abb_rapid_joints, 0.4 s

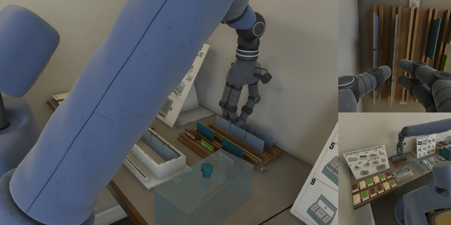R joints 145 0 -121 97 -51 53 -9, 652 173 89, -2 0 -100, -95 -32 2, 11, tips 0 -18 177, 15 16 178, -15 16 178. Torso joints 279. Base. Camera 234 -607 518, 22 87 -44, 97 -25 -1
MoveAbsJ [145.5,0.2,-121.3,96.8,-50.9,52.7,-9.4], vmax, fine, tool0;
g_MoveTo 11.3;
Set_thumb [0.0,-17.7,176.9];
Set_index [15.2,16.1,178.3];
Set_middle [-15.2,16.1,178.3];
Set_torso [279.2];
Set_base [0.0,0.0,0.0];

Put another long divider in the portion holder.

MoveAbsJ [145.5,0.1,-121.5,96.7,-50.9,52.0,-9.5], vmax, fine, tool0;
Set_thumb [0.0,-17.5,176.8];
Set_index [15.2,15.6,178.0];
Set_middle [-15.2,15.6,178.0];
